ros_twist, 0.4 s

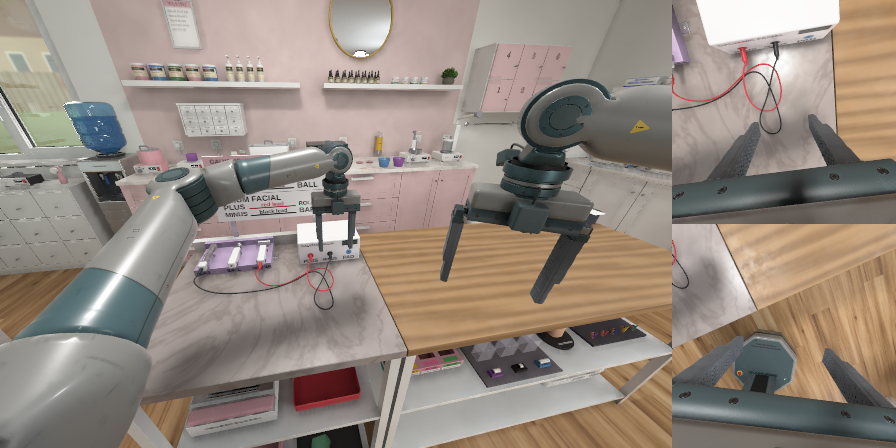R 512 -101 279, 0 0 -100, 0 -100 0, 128. L 670 247 176, 1 0 -100, 52 -86 0, 78. Base. Camera 141 34 547, 82 33 -47, 37 -93 0

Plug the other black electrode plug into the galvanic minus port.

right_twist: {linear: {x: 0.000, y: 0.000, z: 0.000}, angular: {x: 0.00, y: 0.00, z: 0.00}}
right_gripper: {position: 0.128}
left_twist: {linear: {x: -0.047, y: -0.029, z: 0.032}, angular: {x: 0.00, y: -0.01, z: 0.00}}
left_gripper: {position: 0.078}
cmd_vel: {linear: {x: 0.000, y: 0.000}, angular: {z: 0.000}}
